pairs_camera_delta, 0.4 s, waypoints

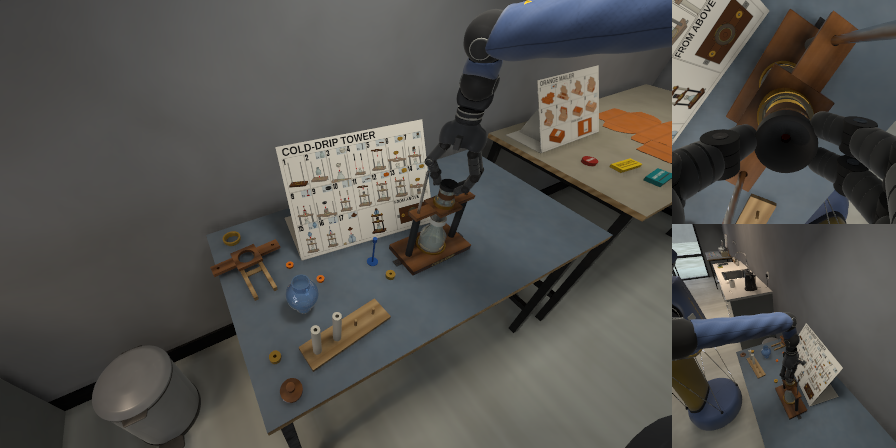R 311 -115 848, 0 74 68, 84 36 -40, 38, tips 0 -31 176, 15 29 178, -15 30 178. Base. Head -10 43. Camera 773, 0 -73 -69

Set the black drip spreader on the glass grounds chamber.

position x=+0 y=+0 z=+0 rotation rx=+0.5 ry=-0.1 rz=-0.7 grip=+2 thumb thumb_x=+0 thumb_y=-2 thumb_z=+0 index index_x=+0 index_y=+2 index_z=+0 middle middle_x=+0 middle_y=+2 middle_z=+0 | base forward=+0 left=+0 turn_left=+0.0 | head pan=-0.2 tilt=+0.1
